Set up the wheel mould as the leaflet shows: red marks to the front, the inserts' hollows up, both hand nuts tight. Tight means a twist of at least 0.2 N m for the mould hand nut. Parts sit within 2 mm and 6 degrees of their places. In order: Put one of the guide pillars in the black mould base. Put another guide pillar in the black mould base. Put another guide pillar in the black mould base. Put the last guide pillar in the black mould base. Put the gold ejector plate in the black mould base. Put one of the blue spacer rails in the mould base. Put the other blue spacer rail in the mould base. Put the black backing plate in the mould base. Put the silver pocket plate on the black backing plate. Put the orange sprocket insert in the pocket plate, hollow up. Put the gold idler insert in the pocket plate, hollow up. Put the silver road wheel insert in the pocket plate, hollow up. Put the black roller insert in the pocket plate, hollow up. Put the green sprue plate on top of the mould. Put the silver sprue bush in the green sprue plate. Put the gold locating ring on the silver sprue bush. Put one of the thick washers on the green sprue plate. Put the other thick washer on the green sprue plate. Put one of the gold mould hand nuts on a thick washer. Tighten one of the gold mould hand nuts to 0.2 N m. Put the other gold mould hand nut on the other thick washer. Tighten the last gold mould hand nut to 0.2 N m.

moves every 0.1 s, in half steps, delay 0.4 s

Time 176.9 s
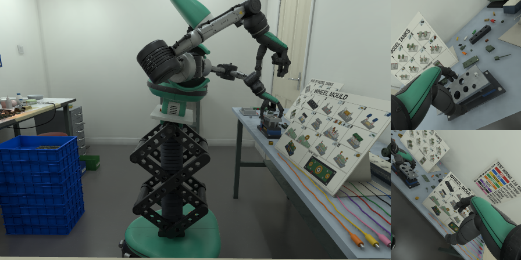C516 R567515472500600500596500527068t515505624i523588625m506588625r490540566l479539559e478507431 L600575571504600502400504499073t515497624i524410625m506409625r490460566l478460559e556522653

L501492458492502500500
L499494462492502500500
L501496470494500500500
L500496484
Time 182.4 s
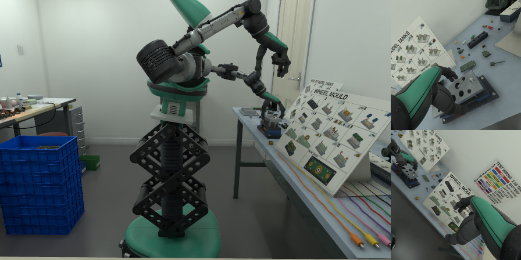C516 R567515472500600500596500527068t515505624i523588625m506588625r490540566l479539559e477507431 L600574571505600496400505499073t515497624i524409625m506409625r490459564l478461558e553522656

L501502544498500500500
L501502522
hold
L500500500
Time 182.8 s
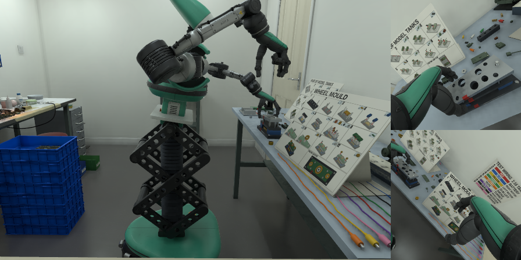C516 R567515472500600500596500527068t515505624i523588625m506588625r490540566l479539559e478507431 L600575587506600493400506499073t515497624i524409625m506409625r490460566l478461559e541520669

hold
Lt500497500i500503500m500503500
Lt500494500i500505500m500505500
Li500505500m500505500
Lt500495500i500505500m500505500
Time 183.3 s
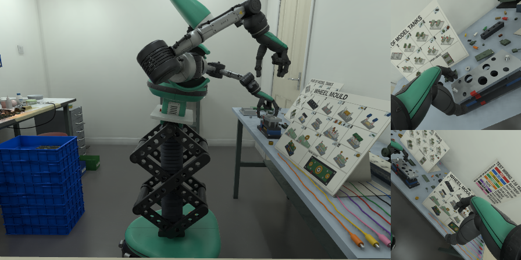C516 R567515472500600500596500527068t515505624i523588625m506588625r490540566l479539559e478507431 L600576590506599492400506499073t515497624i524409625m506409625r490460566l478461559e538520671

Lt500495500i500505500m500505500
Lt500495500i500505500m500505500
Lt500495500i500505500m500505500
Lt500501500i500501500m500502500
Lt500487499i500506500m500506499r500500499l501500499
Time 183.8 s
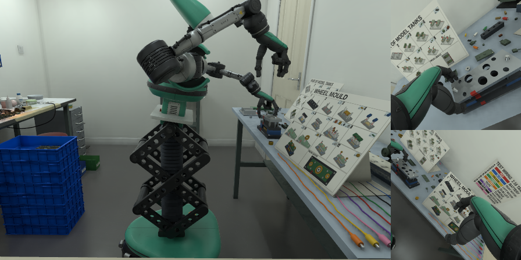C516 R567515472500600500596500527068t515505624i523588625m506588625r490540566l479539559e478507431 L600576590506600492400506499061t515491624i524416625m506416625r490460566l478461559e538520671

Lt501472495i499513498m500512497r500500497l501500497
Lt503461490i498518497m499518495
Lt503463491i498518497r500500497
Lt503462490i498520497m499520495r500500497l500500498
Ll500500498
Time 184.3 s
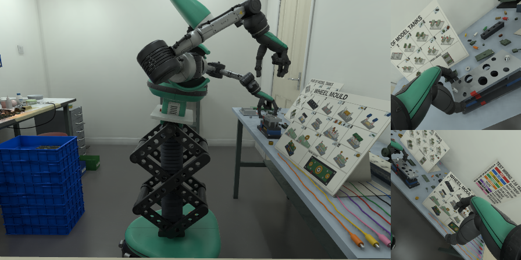C516 R567515472500600500596500527068t515505624i523588625m506588625r490540566l479539559e478507431 L600576590506600492400506499054t515488624i524419625m506419625r490460565l479461559e538520671

Lr500500497l500499498
hold
L500498502502500500500r500499497l500499498
L500496500504500502500
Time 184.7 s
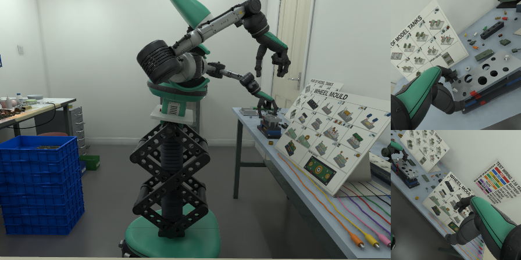C516 R567515472500600500596500527068t515505624i523588625m506588625r490540566l479539559e478507431 L600576590506599492400506499052t515487624i523420625m506420625r490460562l479460555e538520671

L500494500504500502500
L500492500504500502500r499499498l500499498
L500490500504500500500
L498488500504500500500
